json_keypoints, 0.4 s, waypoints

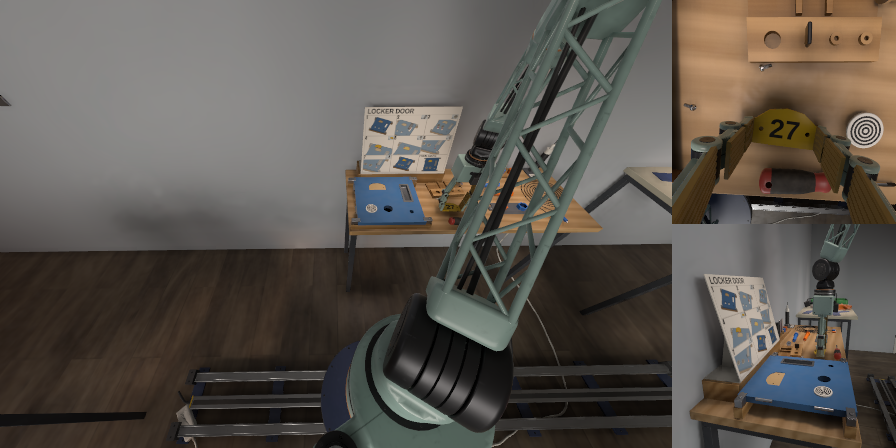R 428 -629 43, -1 -1 -100, -51 -86 1, 79. Base. Camera 47 174 774, 56 -30 -77, -47 -88 0
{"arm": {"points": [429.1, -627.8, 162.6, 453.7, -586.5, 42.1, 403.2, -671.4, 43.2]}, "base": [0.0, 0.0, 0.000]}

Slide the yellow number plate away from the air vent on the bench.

{"arm": {"points": [432.5, -621.3, 143.7, 453.2, -581.7, 23.8, 412.0, -660.7, 23.7]}, "base": [-0.1, -0.2, 0.000]}
